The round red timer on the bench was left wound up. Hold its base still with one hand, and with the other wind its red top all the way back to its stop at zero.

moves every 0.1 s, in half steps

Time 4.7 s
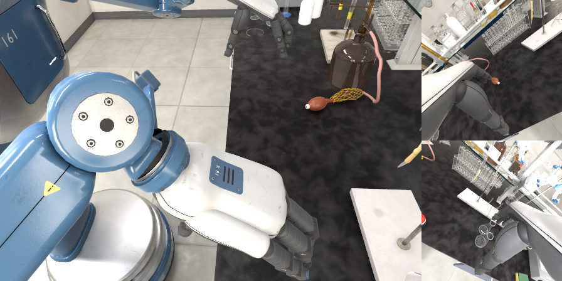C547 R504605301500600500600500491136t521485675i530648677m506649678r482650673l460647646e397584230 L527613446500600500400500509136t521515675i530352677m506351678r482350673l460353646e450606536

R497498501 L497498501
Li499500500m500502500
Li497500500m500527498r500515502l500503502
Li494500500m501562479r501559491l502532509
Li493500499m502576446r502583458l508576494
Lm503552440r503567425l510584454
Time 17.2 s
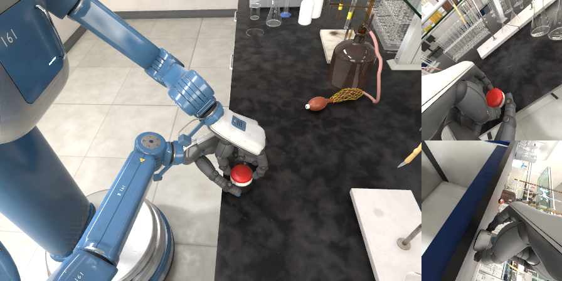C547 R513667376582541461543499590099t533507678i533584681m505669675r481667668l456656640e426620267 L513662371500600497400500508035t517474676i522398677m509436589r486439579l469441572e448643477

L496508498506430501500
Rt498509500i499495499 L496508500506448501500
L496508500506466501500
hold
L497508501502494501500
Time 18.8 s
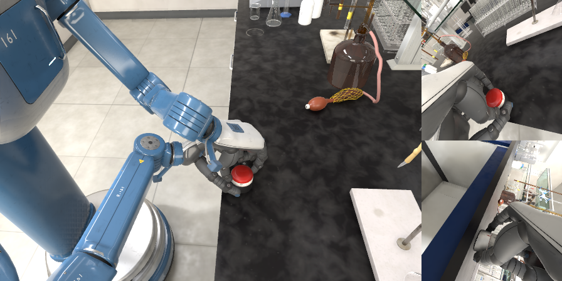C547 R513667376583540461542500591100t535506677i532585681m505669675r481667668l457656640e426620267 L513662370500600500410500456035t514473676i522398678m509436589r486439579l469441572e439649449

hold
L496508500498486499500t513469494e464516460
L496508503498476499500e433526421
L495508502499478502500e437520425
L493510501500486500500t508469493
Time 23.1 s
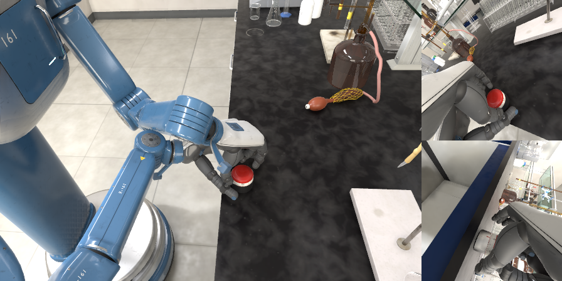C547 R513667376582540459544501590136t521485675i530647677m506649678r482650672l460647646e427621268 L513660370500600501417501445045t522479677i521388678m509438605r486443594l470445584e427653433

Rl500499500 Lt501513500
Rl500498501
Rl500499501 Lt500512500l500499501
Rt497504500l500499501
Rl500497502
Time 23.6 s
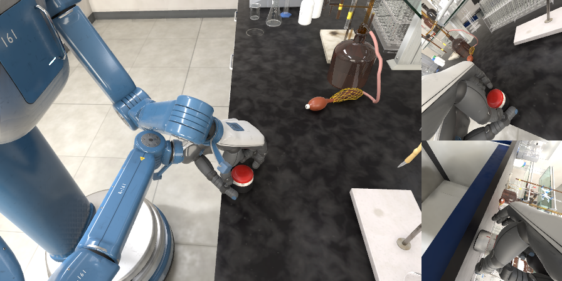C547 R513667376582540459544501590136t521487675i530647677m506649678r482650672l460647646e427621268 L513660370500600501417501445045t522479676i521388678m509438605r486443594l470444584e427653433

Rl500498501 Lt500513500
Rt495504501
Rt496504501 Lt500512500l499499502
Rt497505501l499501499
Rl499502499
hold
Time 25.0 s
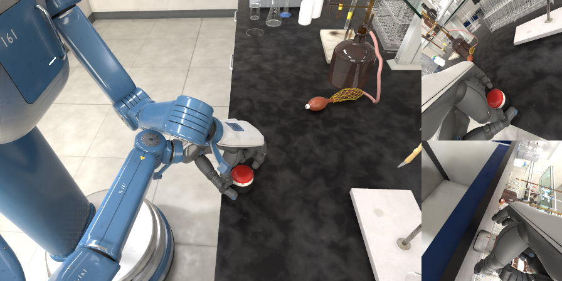C547 R513667377582540459545501590136t523486674i530647677m506649678r482650672l460646646e427621268 L513660370500600501417501445046t521480677i521388678m509438605r486443594l470445585e427653433

Rl499502499
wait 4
Rl500498501 Lt499508499
hold
Rl500498501
Rl500499500
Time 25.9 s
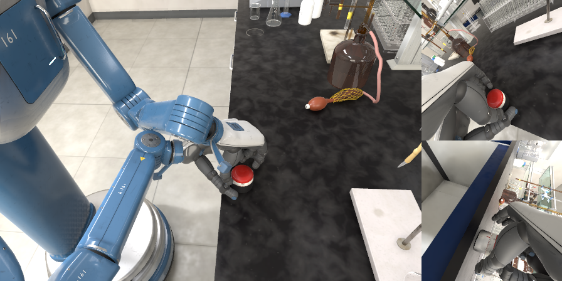C547 R513668376582540459544501590136t522486674i530647677m506649678r482650672l460648645e426621268 L513660370500600501417501445046t522480676i521388678m509438605r486443594l470444585e427653433

Ll500499500
Rl499501499 Lt498507500
Rl500498501 Ll501500500
Rl498503498
Lt497506500
Rl500496502 Lt497506501
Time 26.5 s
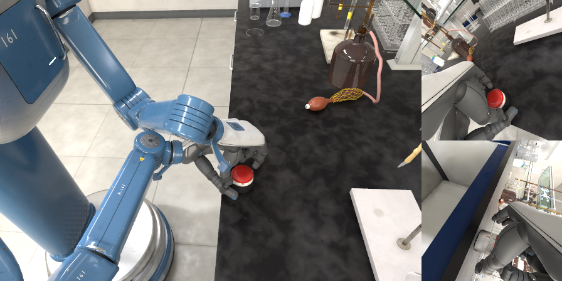C547 R513667376582540460544500590136t521487674i530647677m506649678r482650672l459650643e426621268 L513660370500600501416500445046t522480676i521388678m509438605r486443594l470444585e427653433

Rl501492505
Rl502492505
Rl500498501 Lt497506500
Rl501495503
Rl501494503 Ll499500500
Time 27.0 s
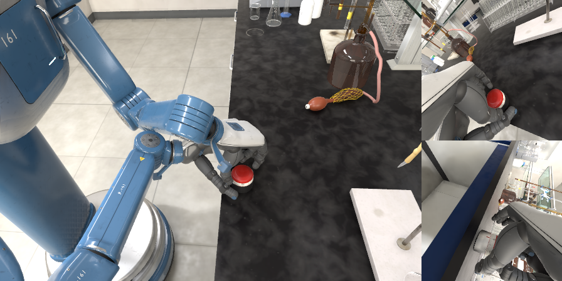C547 R513667377582540459544500590136t522487675i530647677m506649678r482650672l461643648e426621268 L513660370500600500416500445045t521479677i521388678m509438605r486443594l471444585e427653433

Rl501493503
Lt499507500
hold
hold
Rl500498501 Lt499507500
hold
Lt500507500
Lt500508500l499500501
Rl501498501
hold
Lt501508500
Ll500500502
hold
Rl500499500
Ll499499501
Rl499500500 Lt501509500
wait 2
Rl500498501
Lt501509500
Rl500497501
Lt501509501
hold
Rl501498501
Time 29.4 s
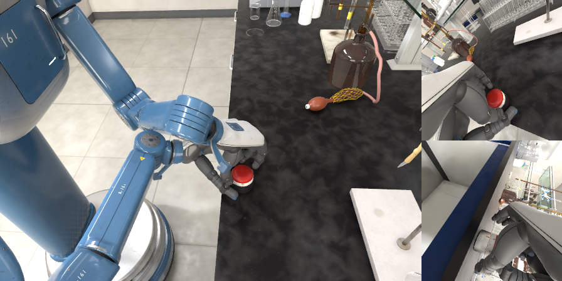C547 R513667377582540459544501590136t523487675i530647677m506649678r482650672l463637650e426621268 L513660370500600501417501445045t522479677i521388678m509438605r486443594l470445585e427653433

Lt501509500l499499500
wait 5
Ll500500501
hold
Ll500500502
Rl500498501
hold
hold
hold
Rl499498501
hold
Ll499499501
Rl500498501
hold
hold
Rl501498501
hold
Rl501498501
Rl500499500
hold
hold
Lt501510501
hold
hold
Rl500498501
hold
Lt501509500
Rl500497501
hold
Rl501497501
Lt501509499l500500501
R500496500 L497498505498502499500
R488494505l500498501 L497490505498516499500e523498534
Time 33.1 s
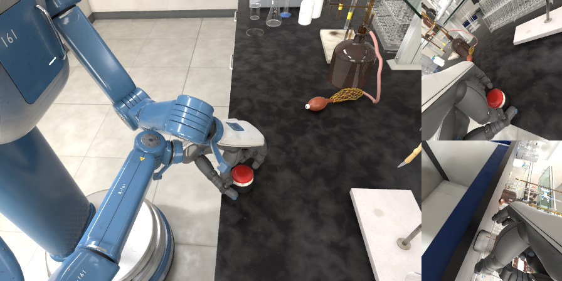C547 R513667377582540459544501590136t523487674i530647677m506649678r482650672l463636650e426621268 L513660370500600501416501445045t522480676i521388678m509438605r486443594l470445585e427653433

R471492512 L495476504498532499500t501509500e551490568
R447488520 L497456505497542501500e574478585
R428482522l499504499 L497436505497544501500t501504500e580464581
R417478514t501497501l498510496 L501418516497542501500t499495500l500500499e573462568
R417474505t502495500l498511496 L501406530496542503500t498492500e557464556
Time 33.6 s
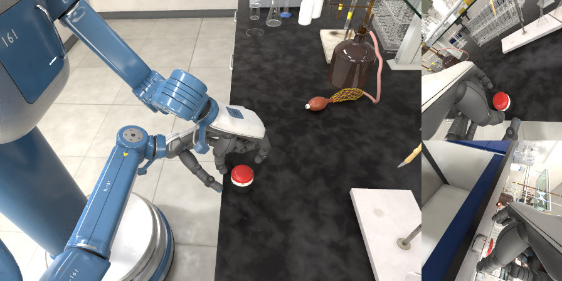C547 R500664380582541461543499590136t519489676i530647677m506649678r482650672l462640649e423623268 L513649371502600501403502474052t523487676i521388678m509438605r486443594l470445585e442647451

R427474494498500499500t502495500l498508497 L502402541498542504500e549468554
R439476492 L504406549499544502500t499496500e561454578
R463486493 L504422549499544502500e570442601
R485494499 L505438547497540501500e565436607
Rl501499501 L502462532497526501500e541454575
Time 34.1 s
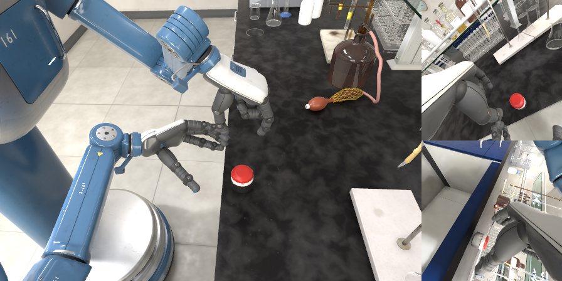C547 R488660378583541461543499590136t521484675i530647677m506649678r482650672l460647646e419624265 L514629381501600501401501510045t521480676i521388678m509438605r486443594l469445585e457635471

L499482515497512501500
Rl500501500
Rl499501500 L496496498499500502500
hold
hold
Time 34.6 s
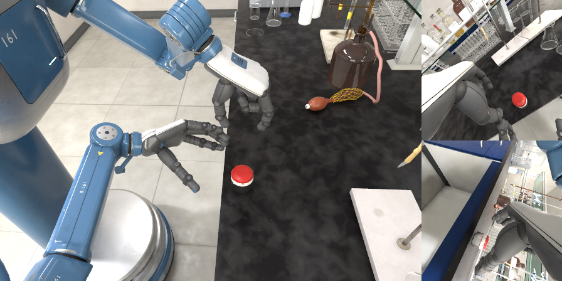C547 R488660378582541460543500590136t521484675i530647677m506649678r482650672l460647646e419625265 L514627383500600500401500516045t521480676i521388678m509438605r486443594l469445585e459633475

R499498502
hold
L498498504
hold
L498498504
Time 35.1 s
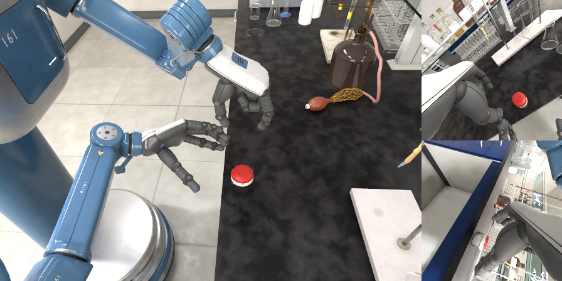C547 R488660378582541460543500590136t521484675i530647677m506649678r482650672l460647646e419625265 L514627383500600500401500515045t521480676i521388678m509438605r486443594l469445585e459633475

hold
hold
hold
hold
hold
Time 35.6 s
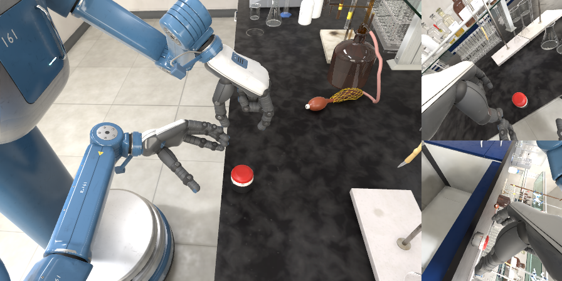C547 R488660378582541460543500590136t521484675i530647677m506649678r482650672l460647646e419625265 L514627383500600500401500516045t521480676i521388678m509438605r486443594l469445585e459633475

hold
hold
hold
hold
hold
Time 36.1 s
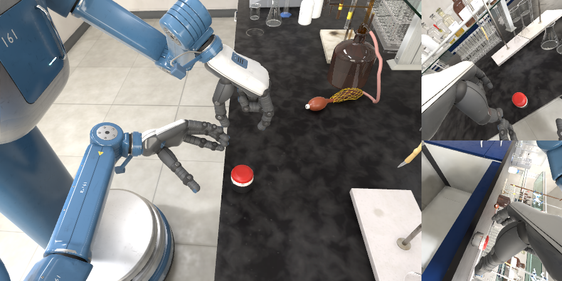C547 R488660378582541460543500590136t521484675i530647677m506649678r482650672l460647646e419625265 L514627383500600500401500516045t521480676i521388678m509438605r486443594l469445585e459633475

done
